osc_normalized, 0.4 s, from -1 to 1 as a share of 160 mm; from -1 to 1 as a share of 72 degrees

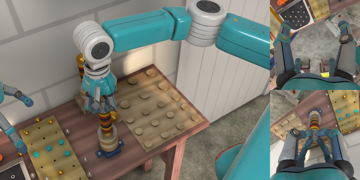R 488 4 210, 0 0 -100, 100 -10 0, 19, tips 0 -16 121, 17 0 121, 0 16 121, -18 0 121. L 508 249 374, 0 0 -100, 0 -100 0, 126, tips 0 73 123, 73 0 123, 0 -73 123, -73 0 123. Camera 109 336 819, 42 -52 -74, -79 -61 -2

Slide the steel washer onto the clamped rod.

[-0.004, -0.002, -0.031, 0.000, 0.000, 0.000, 0.94, 0.000, -0.026, 0.011, 0.034, 0.000, 0.022, 0.000, 0.037, 0.019, -0.037, 0.000, 0.020, 0.000, 0.000, 0.000, 0.000, 0.000, 0.000, -1.00, 0.000, 0.000, 0.000, 0.000, 0.000, 0.000, 0.000, 0.000, 0.000, 0.000, 0.000, 0.000]
